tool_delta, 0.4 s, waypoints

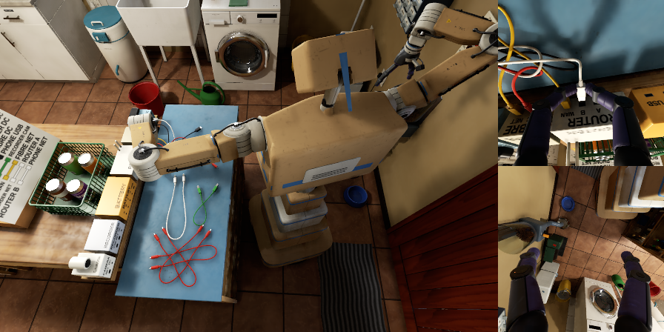R 593 811 850, 0 100 0, -97 0 -24, 126, tips 0 -74 146, 0 74 147. L -482 1019 582, -31 95 2, -18 -4 -98, 10, tips 0 14 145, 0 -13 146. Base. Camera 1077, -3 88 48, 100 3 0

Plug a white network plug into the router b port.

R500500500 L490500501501500500490t500490496i500514494 B500500500
